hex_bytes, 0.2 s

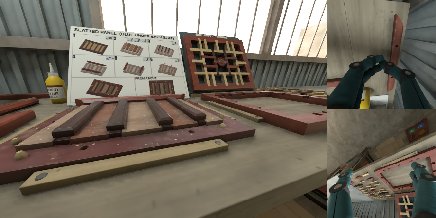R 428 -109 87, 24 94 24, -95 17 26, 126, tips 0 -75 146, 12 74 147, -12 74 147. L -582 -6 382, -3 99 11, -25 -11 96, 0, tips 0 3 144, 12 -3 146, -12 -3 145. Base. Head 14 17. Camera 94, 0 30 96, 100 0 0

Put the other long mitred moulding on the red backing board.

80080080080080080000080080080080080080080080080077889C804800800800F088008C782D80073D822800749821800800800800800
